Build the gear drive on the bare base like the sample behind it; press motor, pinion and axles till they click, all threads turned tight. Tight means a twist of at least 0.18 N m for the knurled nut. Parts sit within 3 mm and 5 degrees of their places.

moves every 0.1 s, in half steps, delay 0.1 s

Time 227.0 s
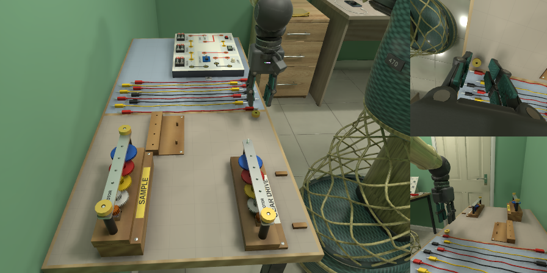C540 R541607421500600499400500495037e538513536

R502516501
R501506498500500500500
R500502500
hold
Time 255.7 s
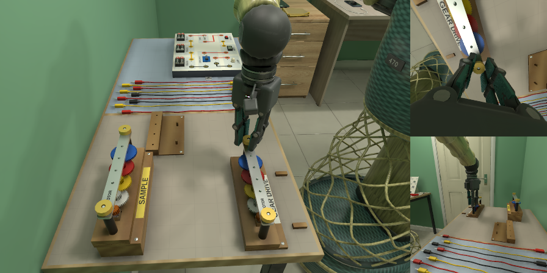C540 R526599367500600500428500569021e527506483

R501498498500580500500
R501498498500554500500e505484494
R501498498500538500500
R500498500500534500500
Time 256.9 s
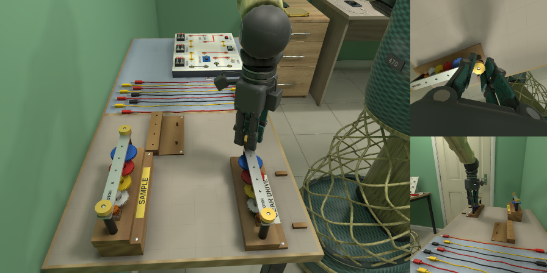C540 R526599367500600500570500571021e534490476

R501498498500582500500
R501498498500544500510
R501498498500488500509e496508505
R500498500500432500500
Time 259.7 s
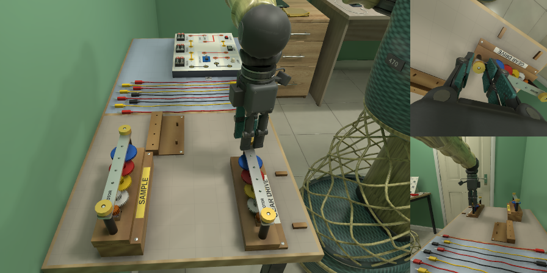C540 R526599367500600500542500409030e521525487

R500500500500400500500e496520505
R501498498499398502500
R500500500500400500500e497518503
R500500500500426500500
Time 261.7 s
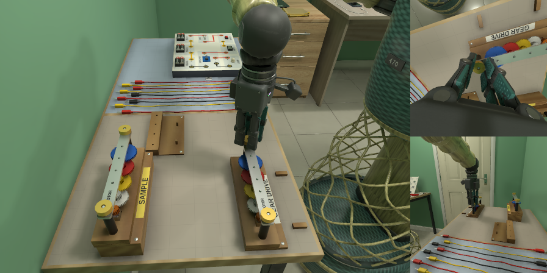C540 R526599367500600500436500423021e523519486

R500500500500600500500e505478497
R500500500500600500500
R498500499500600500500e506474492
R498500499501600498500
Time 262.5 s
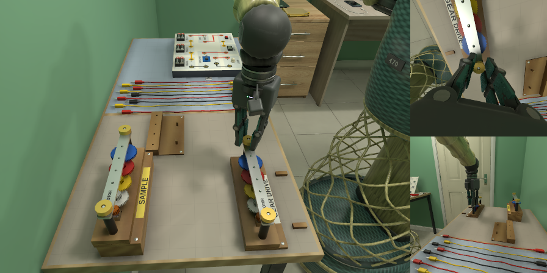C540 R526599367500600500420500560022e526508483

R501500498500598500500
R501498498500572500500e508478494
R500500500500492500500
hold
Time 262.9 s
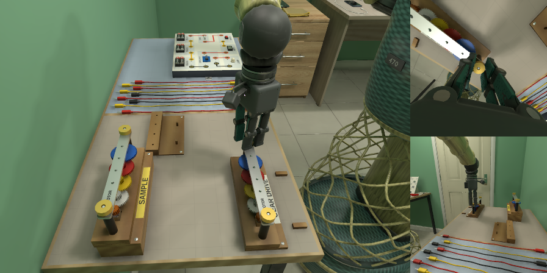C540 R526599367500600500449500586022e527504482

hold
hold
hold
R500500500500514500490
R500500500500528500500e503494497
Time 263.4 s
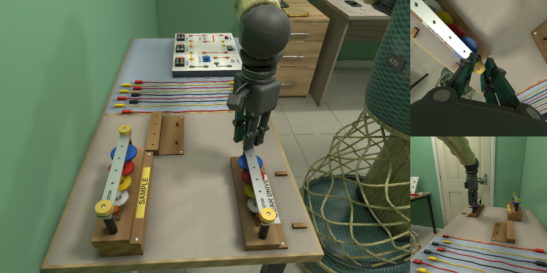C540 R526599367500600500446500584021e527504482

R500500500500532500500
R500500500500534500500
R500500500500534500500e504490495
R500500500500534500500
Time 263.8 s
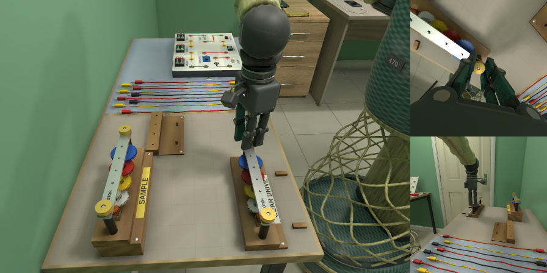C540 R526599367500600500467500594021e528502481

R500500500500534500500
R500500500500532500500e504490495
R500500500500522500500
hold
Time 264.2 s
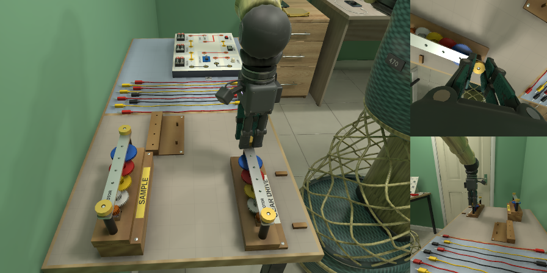C540 R526599367500600500488500599021e529500481

hold
R500500500500504500511
hold
hold
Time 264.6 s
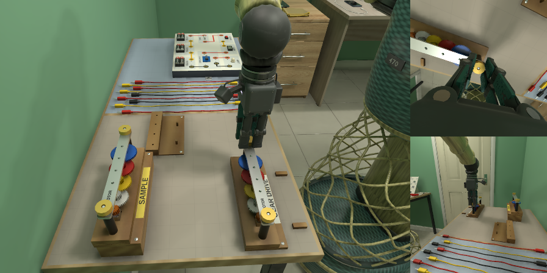C540 R526599367500600500490500599031e529500481

hold
R501496498
R501486498
R503472500500496500528e505490504
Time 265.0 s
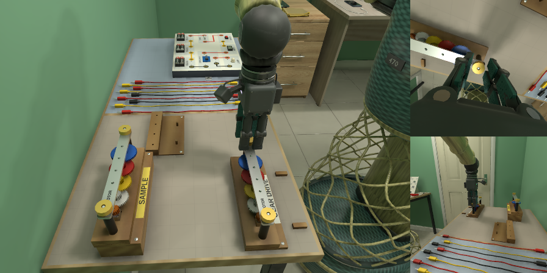C540 R526599367500600500491500600032e529499480

R514454493500474500500e505490507
R526440487500450500500e506488502
R534438484502432501500e504490498
R541442482502422501500e501496496
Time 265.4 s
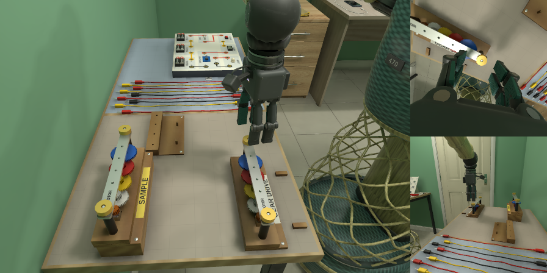C540 R530588365500600500465500594060e530496481

R542450480500420500500e499502492
R539456480500420500500e498504490
R538460482500424500500e497506487
R535466482500432500500e497506487
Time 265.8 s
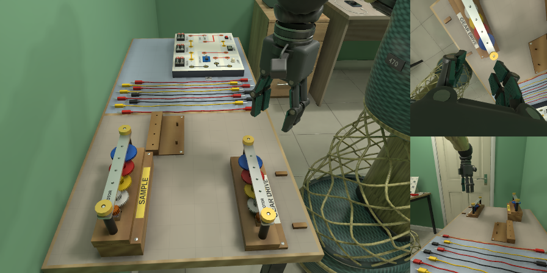C540 R539577361499600500418500557060e530497479

R527480486500448500500e497506487
R516492493500468500500e498506493
R508498496500486500500
hold
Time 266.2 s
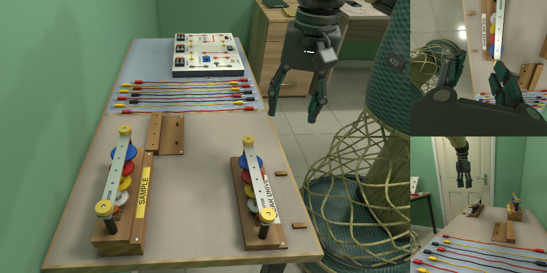C540 R544573359499600500403500526060e530498478

hold
hold
hold
hold
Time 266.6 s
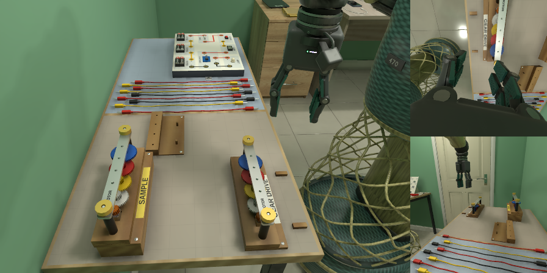C540 R544573359499600500403500526060e530498477

hold
hold
hold
hold
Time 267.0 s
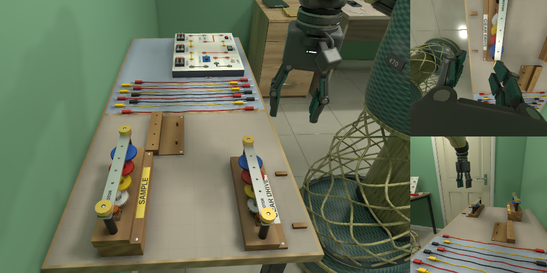C540 R544573359500600500403500526060e530498477

done
